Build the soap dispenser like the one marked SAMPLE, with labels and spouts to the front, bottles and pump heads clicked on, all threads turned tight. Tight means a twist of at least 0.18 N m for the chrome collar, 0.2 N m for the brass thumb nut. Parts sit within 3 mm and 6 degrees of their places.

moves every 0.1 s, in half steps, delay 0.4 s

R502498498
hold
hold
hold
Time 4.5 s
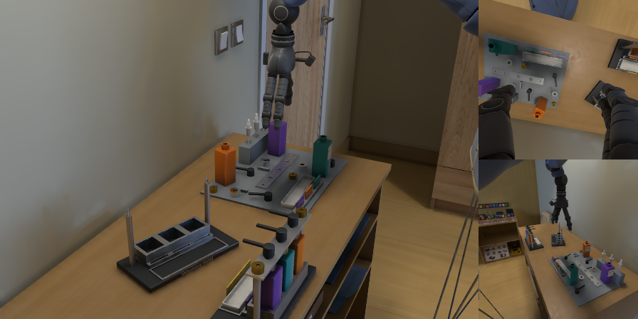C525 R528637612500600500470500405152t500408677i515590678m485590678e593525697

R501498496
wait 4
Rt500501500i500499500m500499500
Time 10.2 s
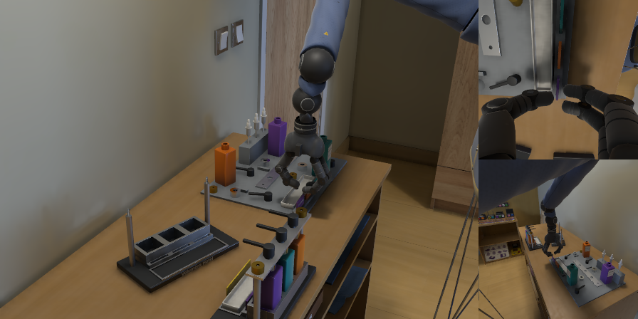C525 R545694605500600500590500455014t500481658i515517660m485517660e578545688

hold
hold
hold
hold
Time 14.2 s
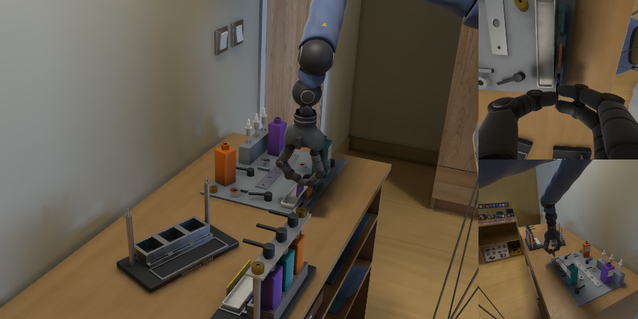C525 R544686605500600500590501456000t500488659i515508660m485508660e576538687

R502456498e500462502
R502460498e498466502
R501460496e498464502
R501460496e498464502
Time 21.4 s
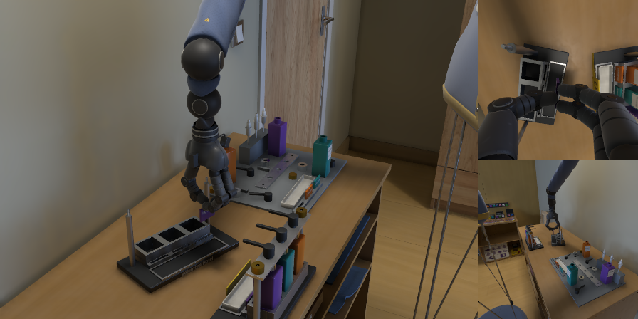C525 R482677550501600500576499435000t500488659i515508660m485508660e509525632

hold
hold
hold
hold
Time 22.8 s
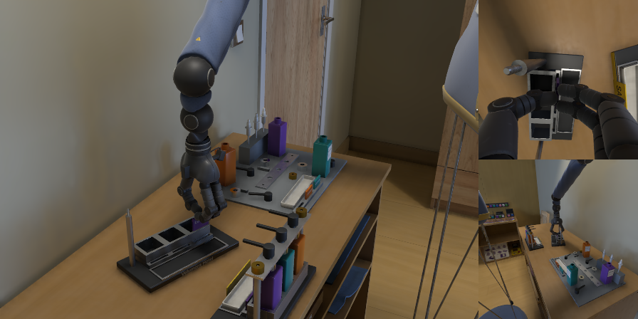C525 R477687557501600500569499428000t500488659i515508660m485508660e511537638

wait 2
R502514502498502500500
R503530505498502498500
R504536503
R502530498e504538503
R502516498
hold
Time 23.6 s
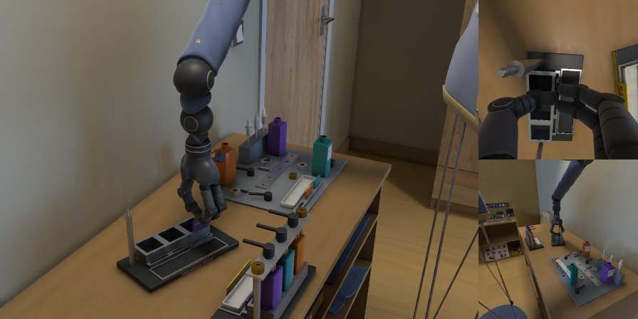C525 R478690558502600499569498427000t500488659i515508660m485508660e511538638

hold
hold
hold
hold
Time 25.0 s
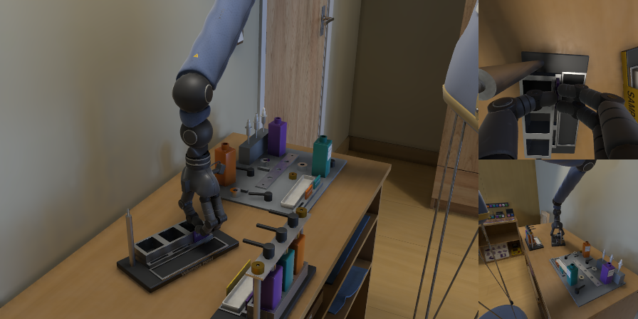C525 R478697558502600499569498427000t500488659i515508660m485508660e511546638

hold
hold
hold
hold
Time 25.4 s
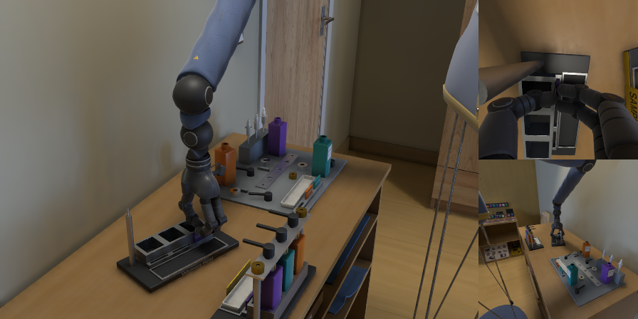C525 R478698558502600499569498427000t500488658i515508661m485508661e511547638

hold
Rt500503498i500498498m500498498
R500496498t500500501i500499500m500499500
Rt500498500i500502500m500502500
Rt500497500i500503500m500503500
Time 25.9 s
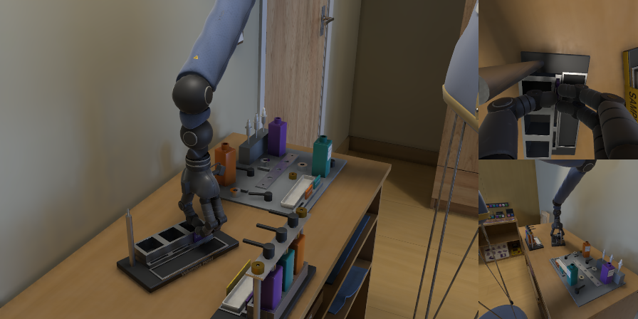C525 R478698558502600499569498427000t500488658i515508661m485508661e512547638

Rt500494500i500508500m500508500
Ri500509500m500509500
hold
Ri500503500m500503500
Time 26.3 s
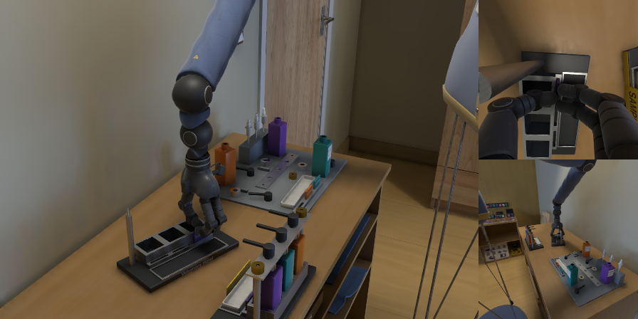C525 R478698558502600499569498427000t500487659i515508661m485508661e512547638

hold
hold
hold
R502496498
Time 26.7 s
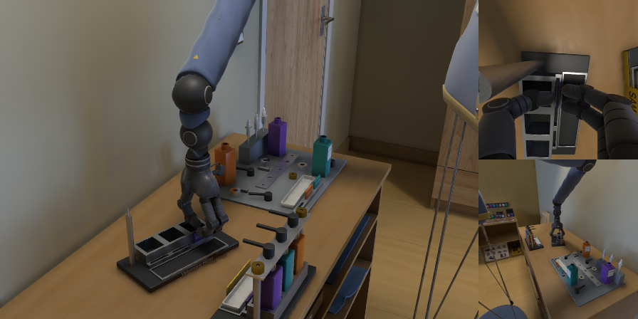C525 R478698558502600499569498427013t500482659i515517660m485517660e512547638

R502484498
R502462498
R503434496
R503408496e505446519
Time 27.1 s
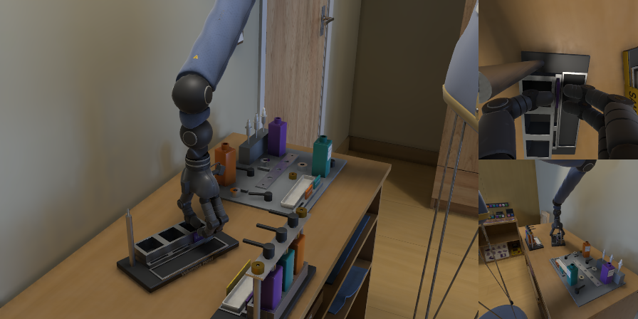C525 R478698558502600499569498427014t500481659i515517660m485517660e512547638

R510396503500498500500e508434526
R521394511500494500500e515430537
R538408528500492500500
R560434547500492498500
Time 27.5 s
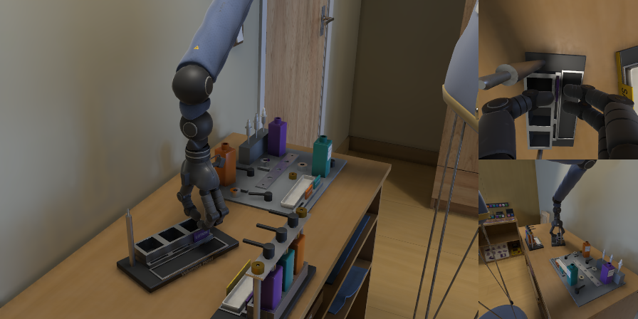C525 R477690558502600499569498427014t500481659i515517660m485517660e512542640

R576458560500492498500
R581480565500490498500e543486575
R587492570500490498500e547490576
R587496568502492500500e549496576
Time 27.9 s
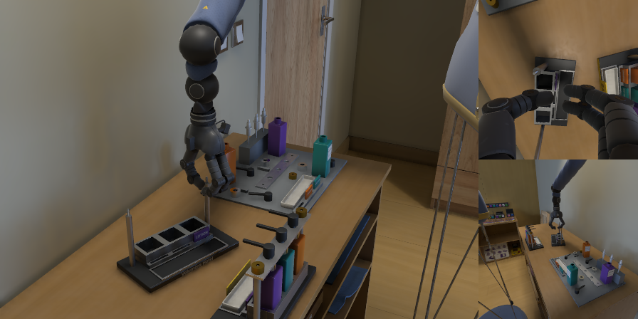C525 R482668561501600498571498430014t500481659i515517660m485517660e516527649

R587496568502492500500e553506577
R587500566500490498500e566534589
R587500568500490498500e575536594
R585500569500492500500
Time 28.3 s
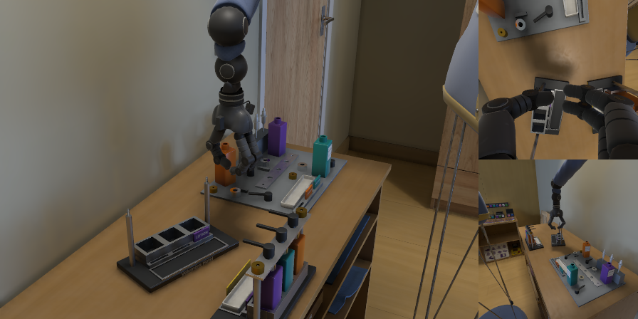C525 R499663576501600498576498435014t500481659i515517660m485517660e526522666

R585502569502492500500
R585508565502490498500
R582518563500490500500
R580532562500492500500
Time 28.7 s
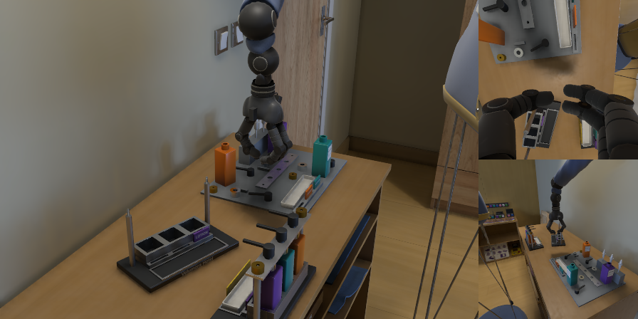C525 R518663591500600498581499441014t500481659i515517660m485517660e540527685

R574548558502492500500e586554561
R563566550502490500500e574558547
R549582540500490500500e554548530
R533590525500492500500e528544514
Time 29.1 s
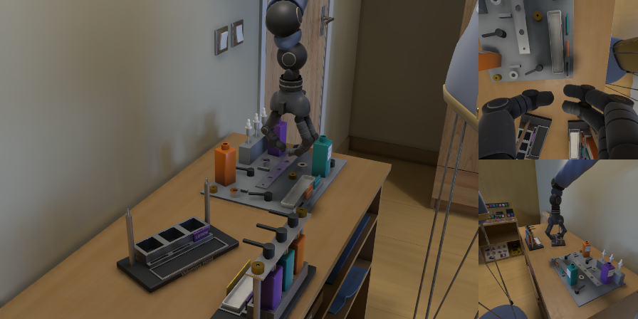C525 R536666607500600499585499447014t500481659i515517660m485517660e557531701

R520582513500494500500e516546504
R510562503500496502500e518546505
R504534499500498502500e517532507
R504514499e515518506
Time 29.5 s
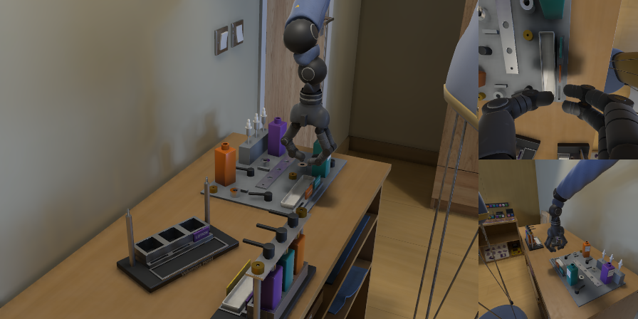C525 R550680618500600499588500453014t500481659i515517660m485517660e571542710

hold
hold
hold
hold
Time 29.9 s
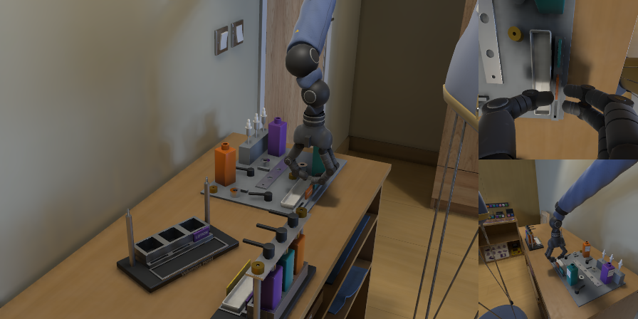C525 R552695620500600499590500456014t500481659i515517660m485517660e572551710

hold
hold
R502498500
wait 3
R500510502502500500500
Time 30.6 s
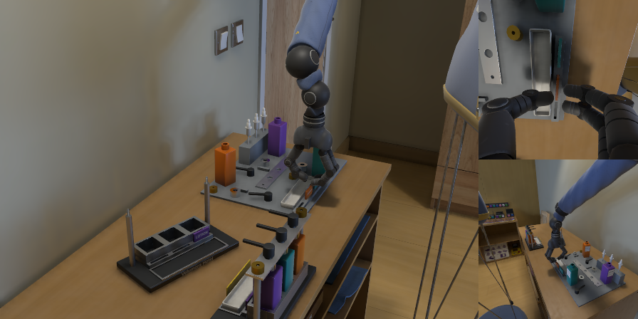C525 R552696620500600499590500456014t500481659i515517660m485517660e573552711

R499522504504500501500
R502524502
R502520500
R502510498
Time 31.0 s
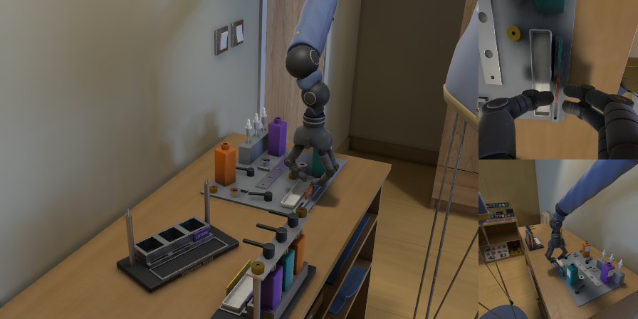C525 R552696621500600499590500456014t500481659i515517660m485517660e573552711

hold
hold
R500498498t500505500i500495500m500495500
Rt500506500
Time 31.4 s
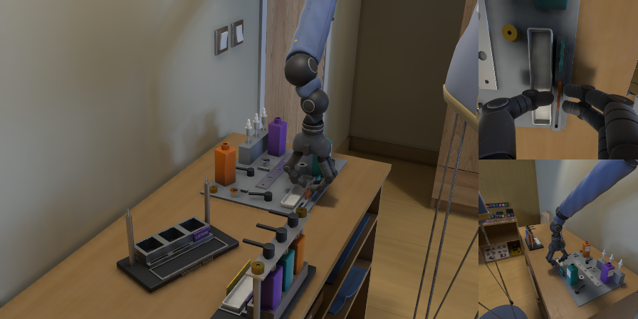C525 R552701622500600501590501456014t500481659i515517660m485517660e572554709

Ri500494500m500494500
Rt500504500i500494500m500494500
Rt500503500i500494500m500494500
Rt500504500
Rt500499499i500499499m500499499
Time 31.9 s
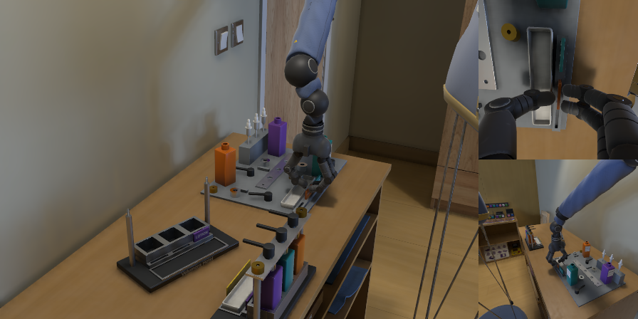C525 R552702622500600501590501456007t500485659i515514661m485514661e572555709

Rt500502498i500498498m500498498
R502498498t500504496i500496497m500496497
Rt500506496
hold
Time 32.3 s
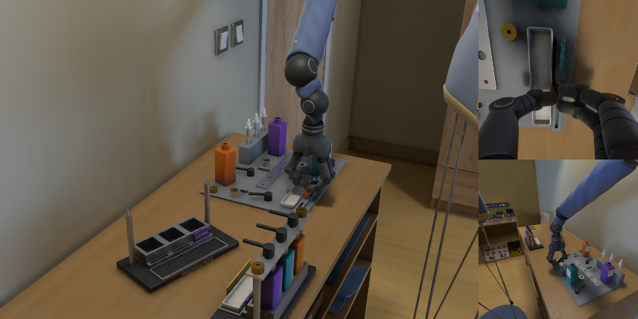C525 R552701622500600501590501456000t500488659i515509661m485509661e572555709

R502494498i500495498m500495498
R502474498
R501450496
R495424491502502500500e507464509
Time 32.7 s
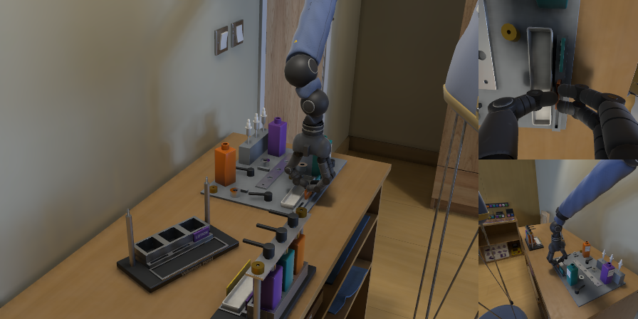C525 R552702622500600501590501456000t500488659i515508660m485508660e572555709

R486404486502506500500e499454504
R472400474502508500500e483454493
R459410462502506500500e463460478
R445426447502506498500
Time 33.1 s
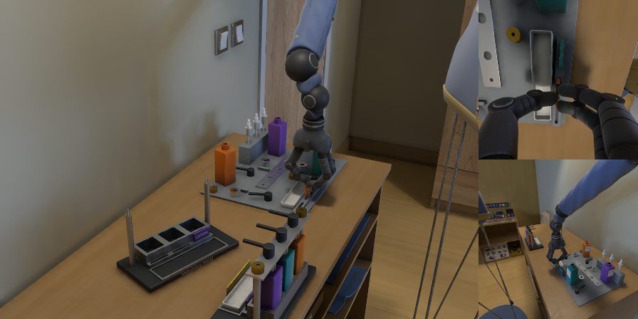C525 R552696621499600501590501456000t500488659i515508660m485508660e573552711

R433440437502506498500
R425456432502506500500
R424470430500506500500e426482440
R424482428500508500500e425484436
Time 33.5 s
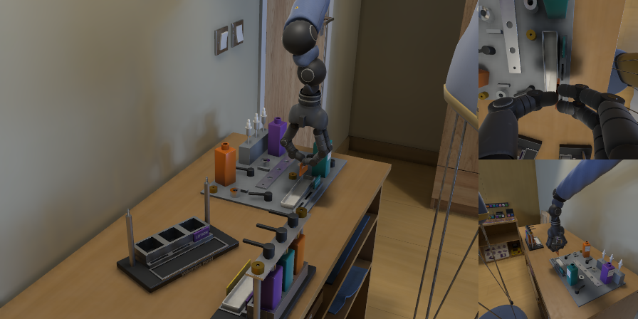C525 R546676616498600501588502452000t500488659i515508660m485508660e569543709

R422490428502508502500
R422494428502506502500
R422494426500506502500
R422498426500506502500
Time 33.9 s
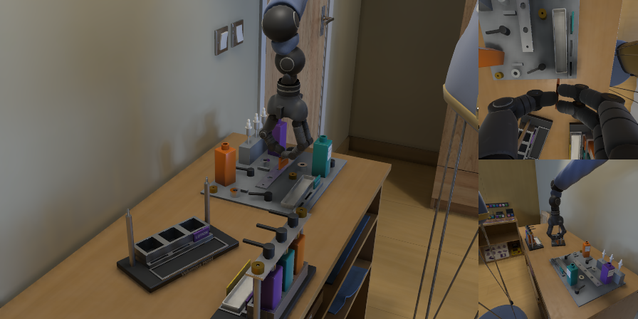C525 R530666602499600502585502448000t500488659i515508660m485508660e551538696

R422498426500506502500e445502425
R422498428500506502500e448500426
R422496428500506502500e452500426
R422498428500508502500
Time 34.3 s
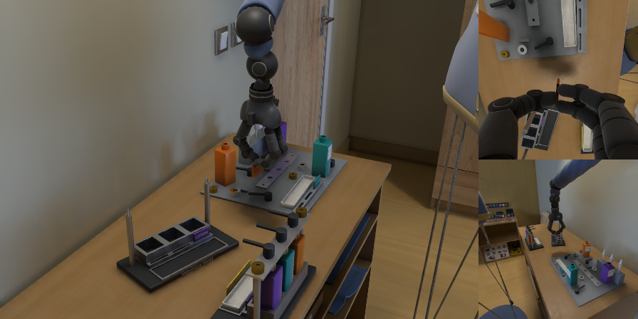C525 R512665586499600503582502443000t500488659i515508660m485508660e535537680

R420494427500508502500
R420496425500506502500
R422498428501506504500
R422504428501506504500e465506412
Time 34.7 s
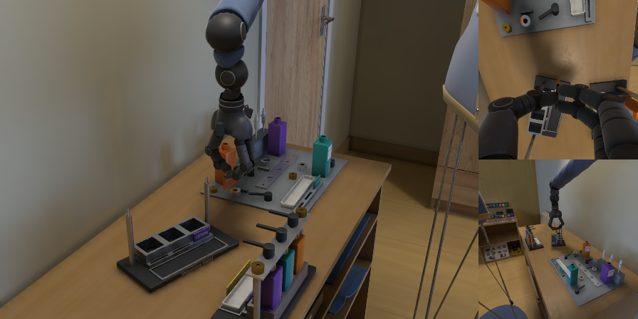C525 R494665570499600503579502439000t500488659i515508660m485508660e522537662

R424512428500506502500
R427528432500506502500
R434548440499506504500
R448568454499506504500
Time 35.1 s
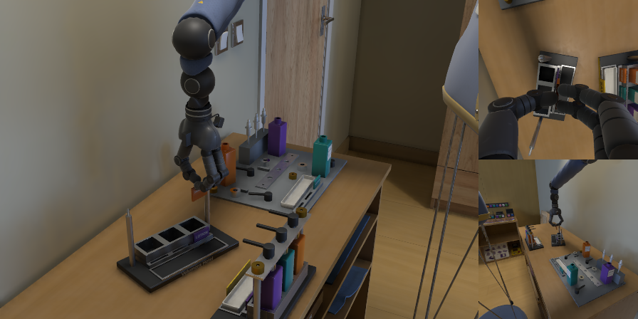C525 R475665554499600503576503435000t500488659i515508660m485508660e513538644

R466582469501506504500
R486572484501506504500
R499550496e499532482
R504526501
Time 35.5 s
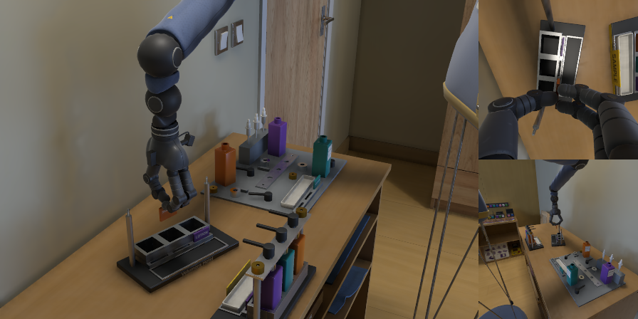C525 R459671539499600503573503431000t500488659i515508660m485508660e507543624

R504508501
hold
hold
hold
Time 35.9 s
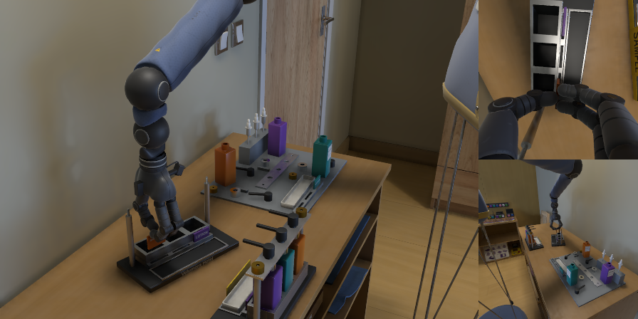C525 R453687535498600504570504428000t500488659i515508660m485508660e506553614

hold
hold
hold
hold
R506512501496502499500
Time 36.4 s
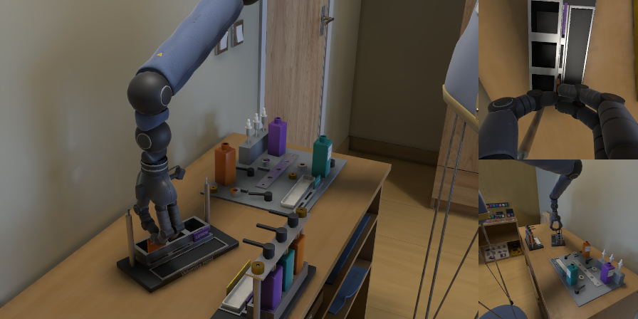C525 R454688535497600504570505429000t500488659i515508660m485508660e506553614

R508526501494504497500
R506530503
R502526498
R502514498
hold
R502498498
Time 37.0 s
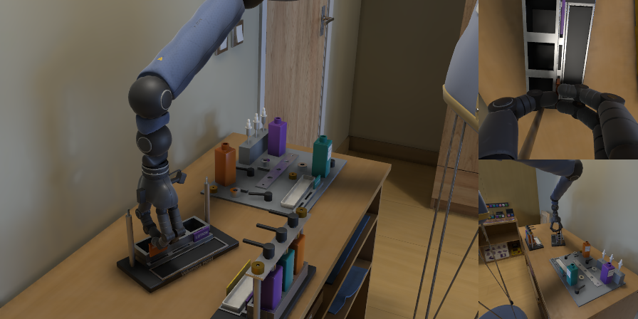C525 R454692536499600501569502427000t500488659i515508660m485508660e507556616

R502498498
hold
hold
hold
R502500498
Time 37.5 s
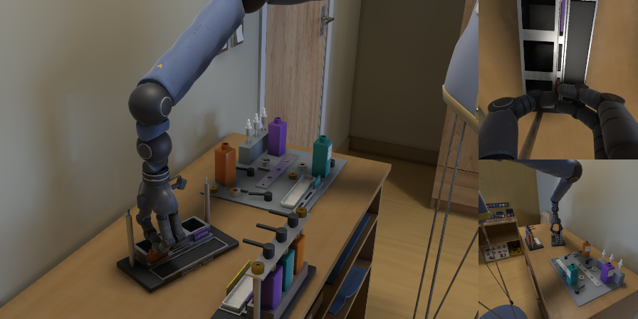C525 R454695535499600501569502427000t500488659i515508660m485508660e507558615

R502504498
R502506498
R502506498
R502506498
R502506498
R502506500
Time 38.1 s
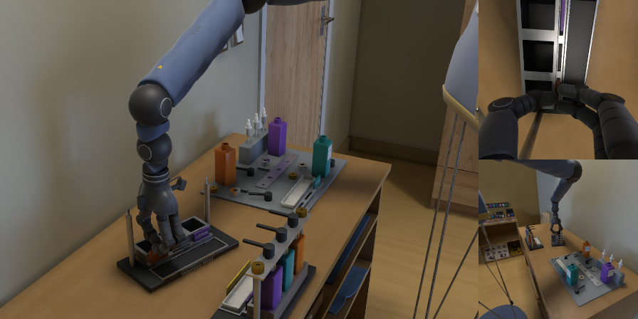C525 R454696536499600501569502427000t500488659i515508660m485508660e507559615

R502506500
R502496498
hold
hold
